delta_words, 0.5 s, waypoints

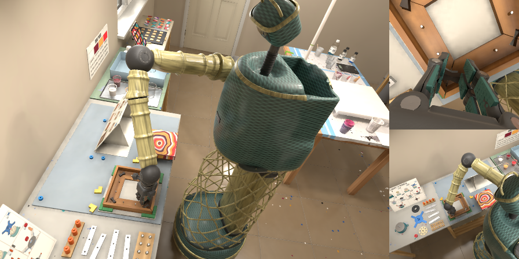R -57 1185 731, -9 99 11, 76 0 65, 31. Base. Camera 2067, 11 68 72, 99 -16 0

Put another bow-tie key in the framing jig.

R right 1 down 20 near 3 tipaway 2 cw 1 tipleft 1 close 10 B500500500
